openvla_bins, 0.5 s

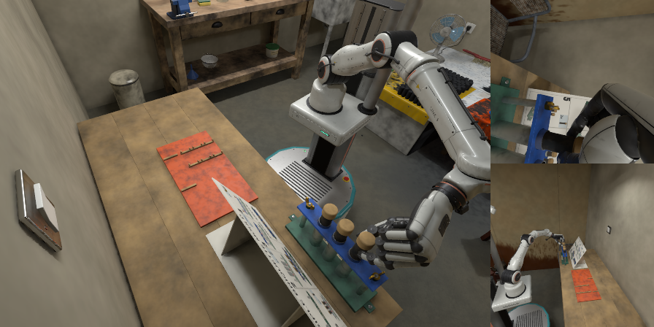R 289 197 639, -77 29 57, -22 72 -66, 11, tips 22 44 176, 22 89 178, 9 64 89, -14 61 80, -31 60 72. Base. Camera 782, 3 -67 -74

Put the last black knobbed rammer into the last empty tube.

127 139 141 128 128 128 0 128 128 128 128 128 128 128 128 128 128 128 128 128 128 128 128 128 128
